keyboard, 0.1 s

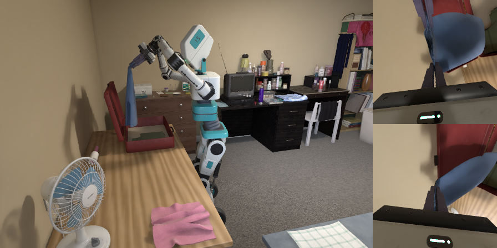R -409 174 1831, -72 50 -48, 59 81 -5, 5. L -388 151 1697, -81 59 4, 59 81 -6, 5. Base. Camera 783, -1 34 94, 100 2 0

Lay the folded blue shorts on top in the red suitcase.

R> f1 w1 x2 L> f2 w1 x5
